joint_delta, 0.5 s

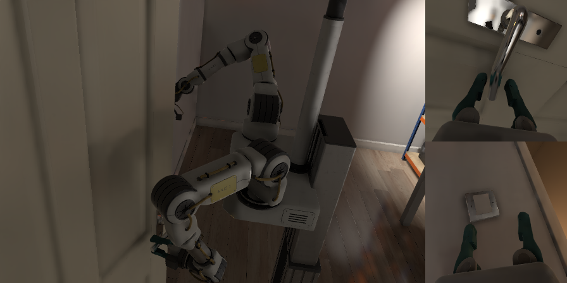R joints 85 49 70 126 148 -1 153, 503 -247 1215, 72 33 -61, -38 92 5, 72. L joints 41 87 -3 124 -63 -102 66, 339 219 1016, 94 -33 -8, -9 0 -100, 31. Torso joints 888. Camera 156 985 1834, 5 -87 -49, -99 -12 10

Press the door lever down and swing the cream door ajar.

R505498506502501497501501 L544487475529450504472540 T498
